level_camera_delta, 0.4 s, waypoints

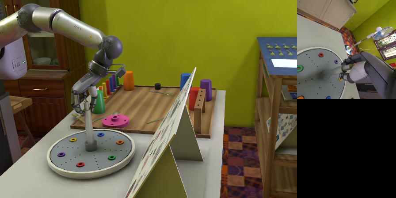R -203 383 901, 0 100 0, -91 0 -41, 14, tips 7 24 104, 21 51 105, 6 50 105, -8 36 47. Base. Camera 1336, -2 37 93, 100 4 0

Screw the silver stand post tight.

R501500498500500500514t502491500i500509500m500511500r500499503
